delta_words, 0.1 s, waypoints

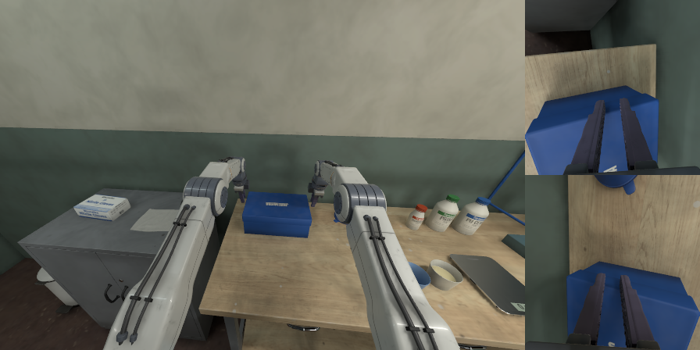R 249 538 692, 3 94 34, -9 34 -93, 20. L -99 538 724, 3 94 34, 9 -34 94, 20. Camera 1556, 0 49 87, 100 0 0

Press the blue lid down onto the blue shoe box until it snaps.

R down 18 near 4 L down 18 near 3 tipaway 0
